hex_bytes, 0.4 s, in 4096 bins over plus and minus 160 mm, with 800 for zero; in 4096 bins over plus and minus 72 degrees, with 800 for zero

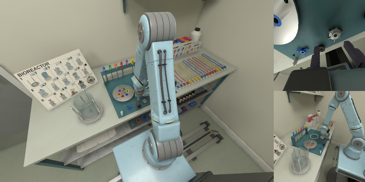R 14 647 451, -1 100 1, 99 1 12, 60. Base. Camera 710, 0 78 63, 100 0 0

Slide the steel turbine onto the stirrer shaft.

8148D38828047F881C2C4800800800
